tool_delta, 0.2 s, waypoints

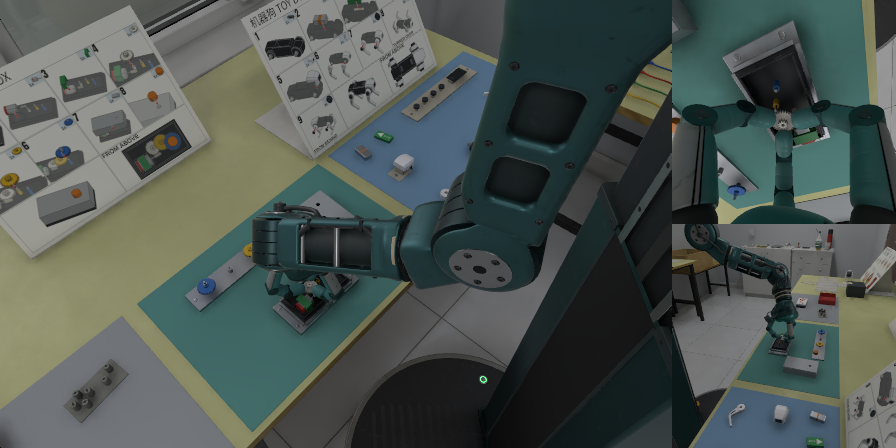R -91 719 425, 0 100 -1, -13 0 -99, 17, tips 0 -18 137, 15 9 136, -13 8 136. Base. Camera 745, -5 79 61, 100 7 0

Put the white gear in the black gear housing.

R500500499500500500504t500497500i502501500m497502500 B500500500
